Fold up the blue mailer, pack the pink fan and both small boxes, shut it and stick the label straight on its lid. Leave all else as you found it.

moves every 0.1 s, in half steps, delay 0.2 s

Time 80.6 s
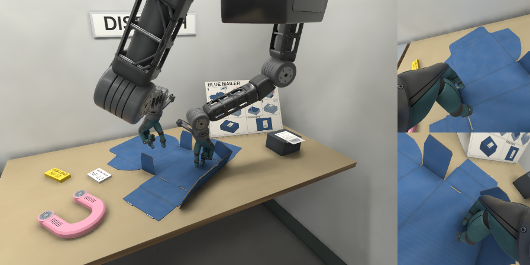C526 R500637461480594473555534576009t515529625i515564626m506544575r490540566e575545476 L459614461530594486579467449028t515483624i515423625m506457574r490460566e461534367

L485486494508534511500
L482486493508534511500
L484488492507536510500
L484490492506536508500
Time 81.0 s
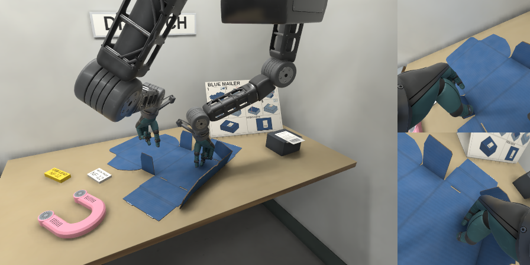C526 R501637461480594473555534576009t515529625i515564626m506544575r490540566e575545476 L454611460517597485563478425028t515483624i515423625m506457574r490460566e455530362

L487492492508536507500t500496500i500505500
L487494492509536506500t501490499i501509499m500500499r500500499
L488498491508536504500t500496500i500504500m499500500r501500500
L488500491507536502500t501489498i501510498m500500499r500500499
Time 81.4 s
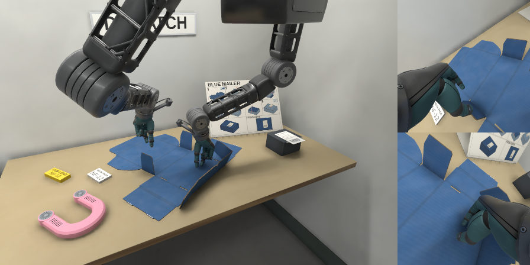C526 R500637461480594473555534576009t515529625i515564626m506544575r490540566e575545476 L452609458509599488544485411022t515479624i515428625m506457574r490460566e450525357

Ri498521501 L488502491507536502500t499502500i499498500m500500501r500500501
L488502491507536502500i499497501
L491506492507536502500i499495501e467468503
R504516502 L491508492506538501500e464466509
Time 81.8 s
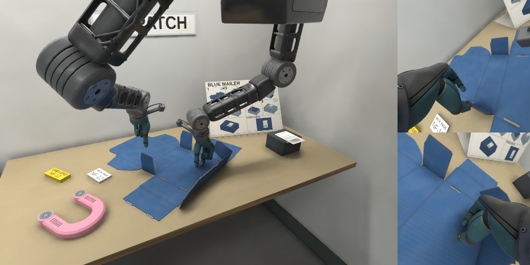C526 R501637461480594473555534576009t515529625i515564625m506544575r490540566e575545476 L449610457503600491518491402018t515476624i515429625m506457574r490460566e445520355

L491510492507538500500r500500499e468466514
L490514493507538500500t500501500
L491518492507536500500t500495500i500504500
R504518502 L492528493504532499500t500495500
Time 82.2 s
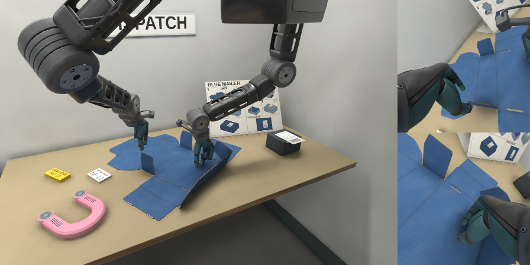C526 R500637461480594473555534576009t515529625i515565625m506544575r490540566e575544476 L447612455501600496490496401021t515478624i515428625m506457575r490460566e438512358

L492542493503526500500i500504500e492496536
L493546498503518500500t500497500i500505500e511520524
L502546496t500499500i500502500
L502534499t501492498i501509498m500500499r500500499
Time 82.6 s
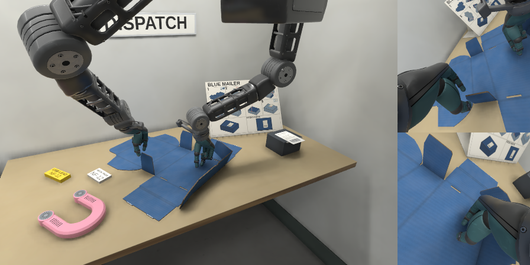C526 R501637461480594473555534576009t515529625i515564625m506544575r490540566e575544476 L445620454500600499471500404014t515473624i515432625m506457574r490460566e436511365

Lt500498500i500502500m500499500r500500501
L500504500t501492498i501509498m500500499r500500499
Ri498521503 Lt499502501i499498501m500500501r500500501
L500500500t501494499i501506498m500500499r500500499
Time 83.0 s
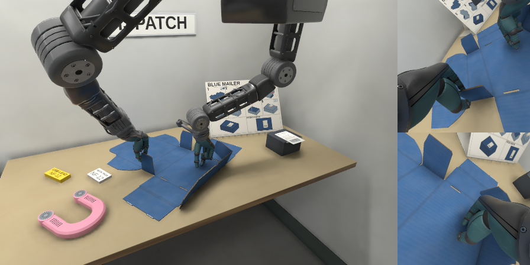C526 R500637461480594473555534576009t515529625i515564625m506544575r490540566e575545476 L445625454500600500470500405006t515468623i516438625m506456574r490460566e438514367

Lt499504501i499495501m500500501r500500501
Li499496501
R506518501
Ri499521501 L498498501t500502501
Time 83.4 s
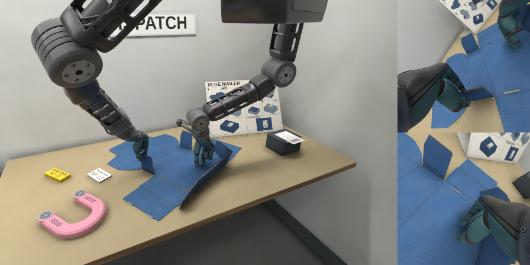C526 R500637461480594473555534576009t515529625i515564626m506544575r490540566e575545476 L446625454500600500470500405008t515470624i515437625m506456575r490460566e438514367

R506518501
hold
Ri499521501
Lt500494500i501505500
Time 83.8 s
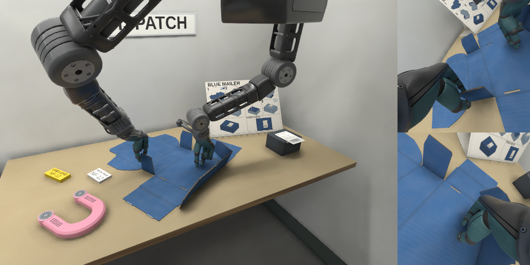C526 R501637461480594473555534576009t515529625i515564625m506544575r490540566e575545476 L445624454500600500470500405009t515471625i515436625m506456575r490460566e438514367

Ri498521501
Lt500494500i501505500
Lt500495500i500505500
Lt500495500i500505500
R504518502 Lt500495500i500505500
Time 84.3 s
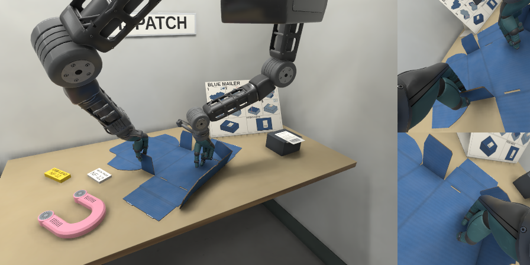C526 R500637461480594473555534576010t515529625i515565625m506544575r490540566e575545476 L445624454500600500470500405000t515464625i516442626m506456575r490460566e438514367

Ri498520502 Lt500495500i501506500
Lt501495498i501505498m500500499r500500499
Lt501487494i502513494m500500497r500500497
L502502499t503479490i504520490
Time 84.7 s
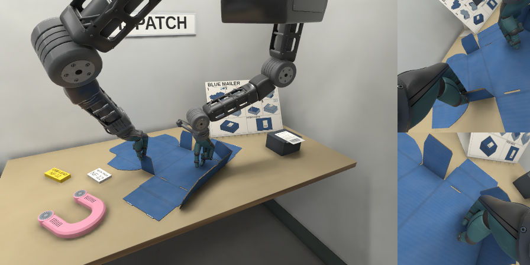C526 R501637461480594473555534576009t515529625i515564625m506544575r490540566e575545476 L445624454500600500470500405000t515461625i516446626m506456575r490460566e438514367

Lt503478490i504521490m500500497r500500497
L500500500m500500497r500500497
Lm500500497
Lm500500497r500500497
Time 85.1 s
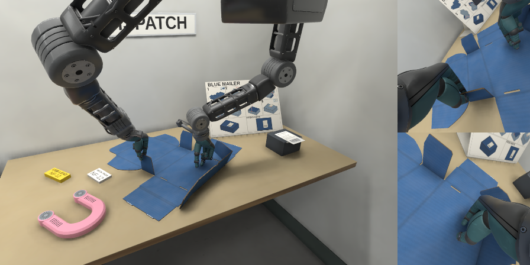C526 R501637461480594473555534576009t515529625i515564625m506544575r490540566e575545476 L445625454500600500470500405000t514459624i517447625m506456570r490460562e438514367

Lm500500497
Lt504480491m500500497r500499497
Ri498520503
Lm500500497r500499498
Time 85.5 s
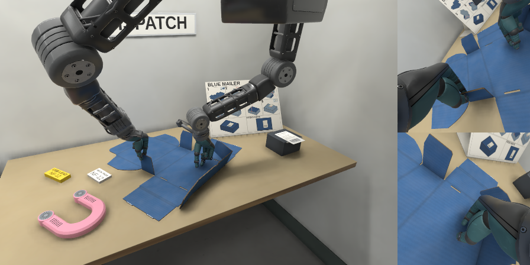C526 R501637461480594473555534576009t515529625i515564625m506544575r490540566e575545476 L445625454500600500470500405000t515459624i517447625m506456566r490459558e438514367

Ri498519503 L500500497
Lm500499497r500499498
L500500497500502500500
R504518499i498521501
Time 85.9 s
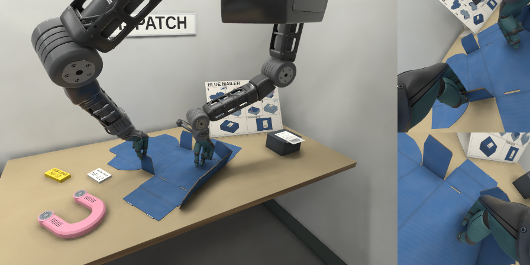C526 R501637461480594473555534576009t515529625i515563626m506544575r490540566e575545476 L446624454500600500470500405000t515459624i517447625m506456564r490458557e438514367

R504516499
L504498495
L511492492
R506518501 L522486486500502500500
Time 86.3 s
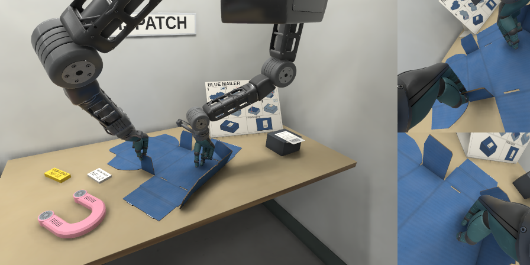C526 R500637461480594473555534576009t515529625i515565626m506544575r490540566e575545476 L446624454500600500469500405000t515459623i517447625m506455563r490458556e438514366

L531482479500504500500
L538484474499504498500
L542488473499504498500
L545494470
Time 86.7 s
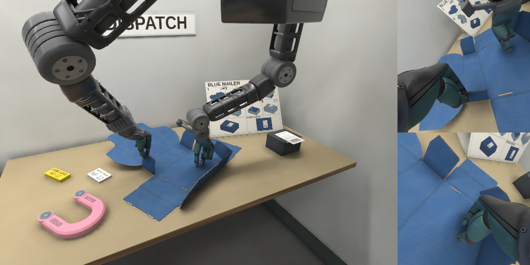C526 R501637461480594473555534576009t515529625i515564625m506544575r490540566e575545476 L451621450500600501467500405000t514459623i517447625m506455563r490458556e436511362

L547500469t507480492r500499500
L549508468
L550516470
L548524471
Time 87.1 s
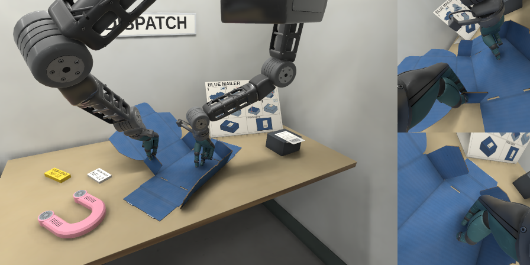C526 R501637461480594473555534576009t515529625i515564625m506544575r490540566e575545476 L459619445500600501467501406000t513458623i517447625m506455563r490457556e439512356

L545530473
L544534482497498500500
L542538493497492500500
L536534508500482500500
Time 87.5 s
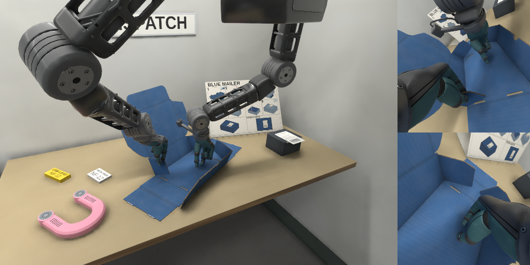C526 R500637461480594473555534576009t515529625i515565626m506544575r490540566e575545476 L468623441500600500467501406000t514459624i517447625m506455563r490457556e444517351

L525526523500472500500
L515516529500472500500
L505510524498476501500
L501506512498484501500
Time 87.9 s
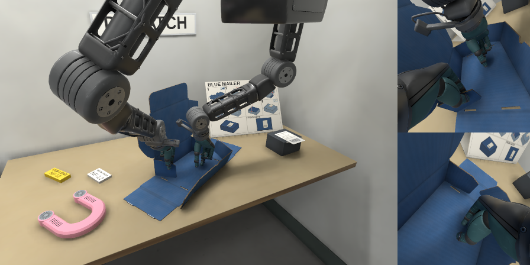C526 R501637461480594473555534576009t515529625i515564625m506544575r490540566e575545476 L474628445500600501483501401000t516459624i517447625m506455563r490457556e458528349

L500506503
Ri499519502
hold
hold
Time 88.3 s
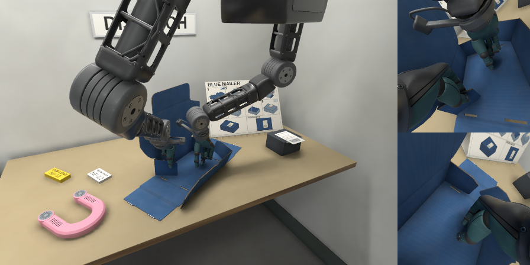C526 R501637461480594473555534576009t515529625i515565626m506544575r490540566e575545476 L474628447500600500490500400000t517459624i517447625m506455563r490457556e462530348

Ri499519501 L499508498
L500514497
L499518496
Ri498518502 L499520496
L500522493
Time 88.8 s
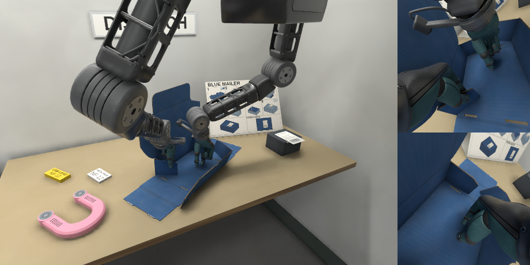C526 R501637461480594473555534576010t515529625i515565625m506544575r490540566e575544476 L474628448500600501490501400000t517459624i517447625m506455563r490457556e462531349

Lt500479491
R504518499i498517503 L500522490
hold
hold
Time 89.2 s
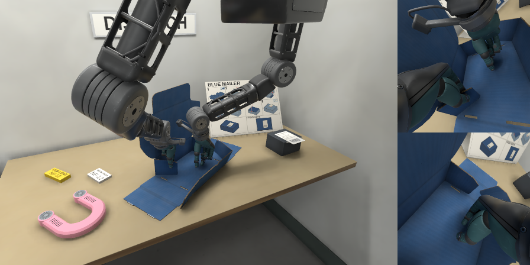C526 R501637461480594473555534576009t515529625i515564625m506544575r490540566e575544476 L474629448500600501490501400000t517459624i517448625m506455563r490457556e462531349

hold
R505516496
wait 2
R507496500496498501500t500506500i500499501
R510470503492498503500i501496501 L500524490
R512438509490500507500t500506500i501489499
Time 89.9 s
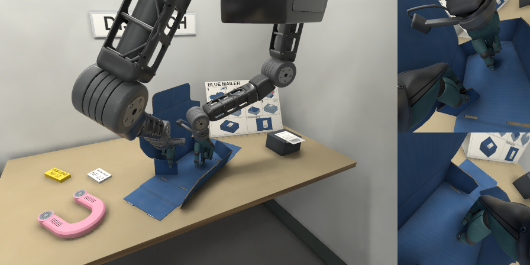C526 R501636461480594472555535576010t515531625i515568627m506544575r490540566e576545476 L474629448500600501490501400000t517459624i517448625m506455563r490457556e462531349

R510414510487500510500t500505500i501489499e555492533
R515408513486500508500t500505500i501491499e556490538
R520410523488500507500t500505499i501493499e555488536
R530422540489500508500t500505499i501495499e562482541
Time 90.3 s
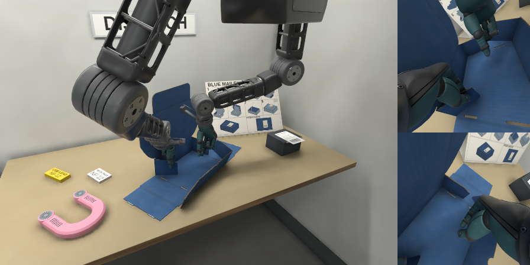C526 R503620463474590464552544573000t515538625i516556626m506544575r490540566e587543483 L474629448500600501490501400000t517459624i517448625m506455563r490457556e462531349

R540438553490500507500t501509497i502491497m500500499r500500499e565474546
R536456548491500504500t502521491i504479490m500500497r500500497e553476540
R525472533492500503500t501514495i502485494
R513486518t500503499i500496499m500500497r500500497 L499524488
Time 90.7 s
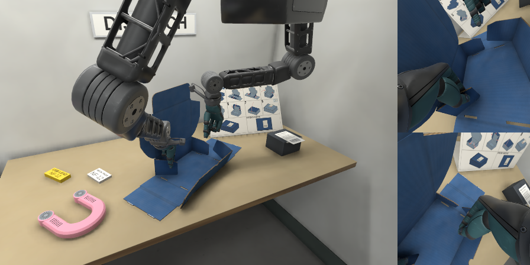C526 R510605473469585457550552569000t515542624i517551625m506544573r490540564e600539492 L474629448500600502490502400000t517459624i517448625m506455563r490457556e462531349

Rt501502499i501498499m500500497r500500497
Rt501502499m500500497r500500497
Ri501497499m500500497r500501498
hold
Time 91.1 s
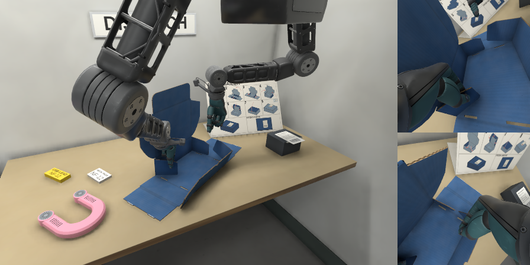C526 R511604475469585457550553569000t515541624i517552625m506544569r490540561e602537493 L474629448500600502490502400000t517459624i517448625m506455563r490457556e462531349

Rt500497501i500505502m500499503
Rt500482503i499521504m499500521r500500501
Rt499464503i501539502m498525549r500499503
Rt501459500i504545497m499549550r500499505
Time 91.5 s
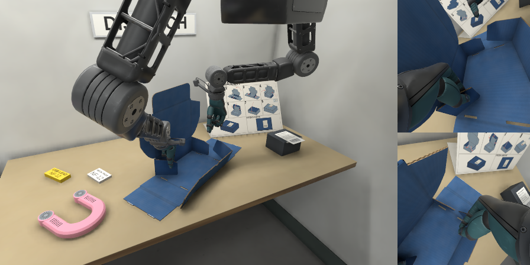C526 R511604475469585457550553569008t515531626i517565629m506542582r490541561e602537493 L474629448500600501490501400000t517459624i517448625m506455563r490457556e462531349

Rt501467497i505532496m501559532r500500505
R502500499t501479495i506516496m502535509r500500503
Rt500489497i504506498m501518500
Ri502503499m500508499
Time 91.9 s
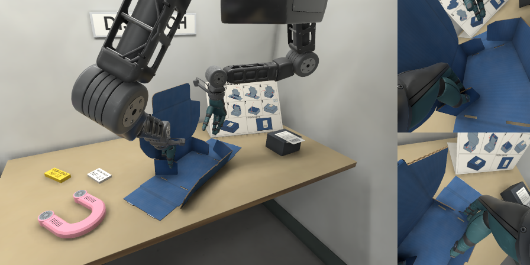C526 R511604475469585457550553569093t516492624i522603625m506598626r490540566e602537493 L474629448500600501490501400000t517459624i517448625m506455563r490457556e462531349

Rm500506500
hold
R504502505t500505501i500493501m500494500
R510502513498500501500m500495500
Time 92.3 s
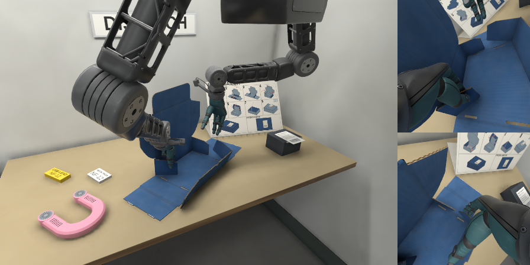C526 R511604475469585457550553569096t515488623i524606624m506606625r490540566e602537493 L474629448500600501490501400000t517459624i517448625m506455563r490457556e462531349

R517502522t500508501i500493501m500495500
R520504530497500502500t500504501i500499500m500499500
R522504536495500504500t500507502i500497501m500496501r500500499
R526504538495500504500t500504500i500496500m500495500r501500500
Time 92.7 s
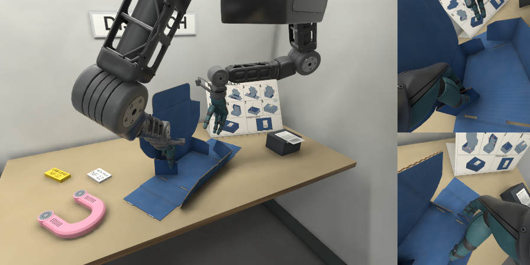C526 R514604479468584455549555568089t515495624i524598625m506600625r490540566e606535496 L474629448500600501490501400000t517459624i517448625m506455563r490457556e462531349

R526504538495500504500m500495500r500500501
R526506538495500504500i500497500m500496500r500500501e526474528
R525506539495500504500t499502500i500496500m500495500
R525504539495500504500t499504500i500496500m500495500
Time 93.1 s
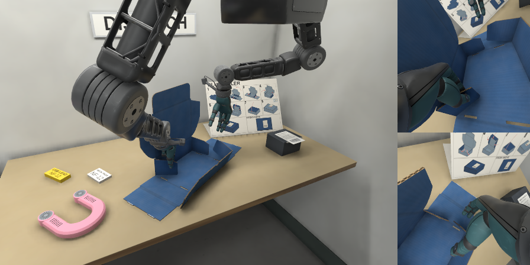C526 R519605487466581452547559566079t516500625i524594626m506595625r490540567e612530501 L474629448500600501490501400000t517459624i517448625m506455563r490457556e462531349

R525504536495500504500t500504500i500496500m500495500
R525504536495500504500i500496500m500495500
R523506537495500504500t500504500i500496500m500495500
R525506539497500502500i500496500m500495500
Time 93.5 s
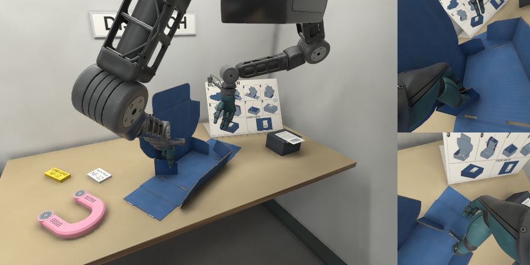C526 R524606495463578449545562564070t515504625i524589626m506589625r490540567e618525505 L474629448500600501490502400000t517459624i517448625m506455563r490457556e462531349

R523506537497500502500t500509500i500496500m500495500
R523508533t500503500i500496500m500495500
R521510531498500501500t500508500i500496500m500495500
R518512527t500503500i500495500m500495500
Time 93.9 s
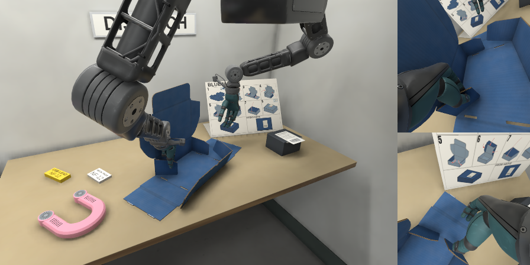C526 R529607504462576448544565562057t515510625i524583626m506582625r490540567e621520509 L474629448500600501490502400000t517459624i517448625m506455563r490457556e462531349

R515516526502500499500t500503500i500495500m500495500
R511520522503500498500t500503500i500495500m500496500
R510520520505500496500t500504500i500495500m500495500
R509522518506500495500t500504500i500495500
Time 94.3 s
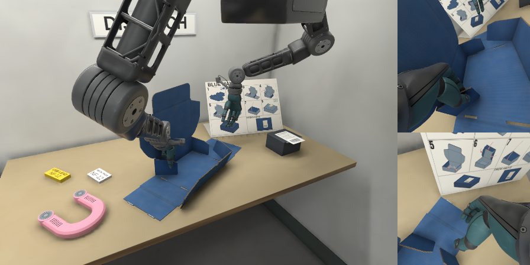C526 R532611510463577448545564563046t515515625i524577626m506576625r490540567e622519510 L474629448500600501490501400000t517459624i517448625m506455563r490457556e462531349

R507524515506500495500t500504500i500494500m500495500e490508503
R507524515506500495500t500505500i500495500
R508524517508500494500t500510500i500494500m501495500
R508526514506500495500t500505500i500495500m501495500
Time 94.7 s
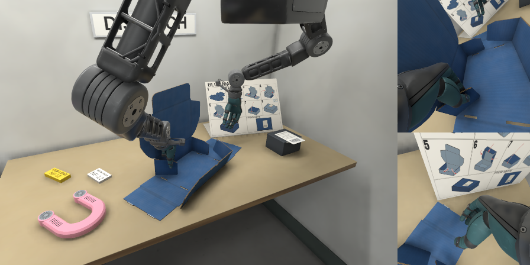C526 R534616513465580451547560565036t515519625i524571626m506571625r490540567e620520510 L474629448500600501490501400000t517459624i517448625m506455563r490457556e462531349

R507526515506500495500t500506500i500494500m500495500
R505526514506500495500t500506500m500495500
R505528514505500496500t500505499i500497499m500498499r500500499
R506530511505500496500t500504500i500496500m500496500
